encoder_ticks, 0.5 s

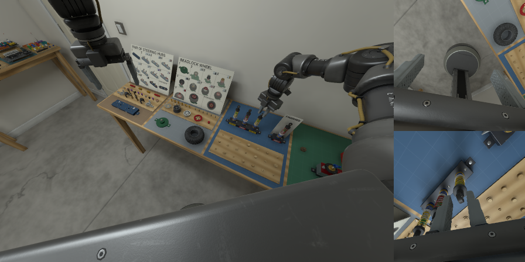R joints 97 48 -125 73 -63 13 10, 562 -491 161, 0 0 -100, -96 -30 0, 24. L joints 129 16 -117 87 -78 38 157, 550 168 460, 0 0 -100, 0 -100 0, 110. Torso joints 903. Base. Camera 121 -15 723, 57 -11 -81, -20 -98 0
3155,2589,631,2878,1329,2197,2159,24,3521,2227,720,3042,1161,2485,3830,110,903,0,0,2048

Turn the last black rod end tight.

3153,2589,634,2876,1328,2196,2027,0,3520,2228,720,3043,1162,2483,3832,110,904,0,0,2048
